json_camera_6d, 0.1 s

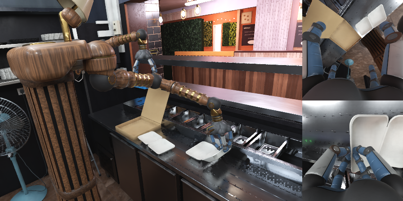R 438 291 1139, 25 96 10, 14 -14 98, 5, tips 0 -13 178, 12 0 178, 1 11 179, -11 -1 179. L -45 -213 1475, 8 94 32, 65 19 -74, 195, tips 0 110 179, 110 0 179, 0 -110 179, -110 0 179. Camera 791, -9 -94 -32
{"right": {"position": [0.438, 0.291, 1.139], "rotation": [-0.957, 0.232, 0.175, 0.144, -0.144, 0.979], "gripper": 0.005, "thumb": [0.000, -0.013, 0.178], "index": [0.012, 0.000, 0.178], "middle": [0.001, 0.011, 0.179], "ring": [-0.011, -0.001, 0.179]}, "left": {"position": [-0.045, -0.213, 1.475], "rotation": [0.759, -0.268, 0.593, 0.645, 0.191, -0.740], "gripper": 0.195, "thumb": [0.000, 0.110, 0.179], "index": [0.110, 0.000, 0.179], "middle": [0.000, -0.110, 0.179], "ring": [-0.110, 0.000, 0.179]}}

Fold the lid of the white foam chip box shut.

{"right": {"position": [0.428, 0.274, 1.145], "rotation": [-0.922, 0.344, 0.176, 0.180, -0.019, 0.983], "gripper": 0.000, "thumb": [0.000, -0.005, 0.173], "index": [-0.003, -0.001, 0.170], "middle": [0.000, -0.003, 0.170], "ring": [0.004, 0.002, 0.170]}, "left": {"position": [-0.046, -0.214, 1.475], "rotation": [0.759, -0.270, 0.592, 0.645, 0.190, -0.740], "gripper": 0.195, "thumb": [0.000, 0.110, 0.179], "index": [0.110, 0.000, 0.179], "middle": [0.000, -0.110, 0.179], "ring": [-0.110, 0.000, 0.179]}}
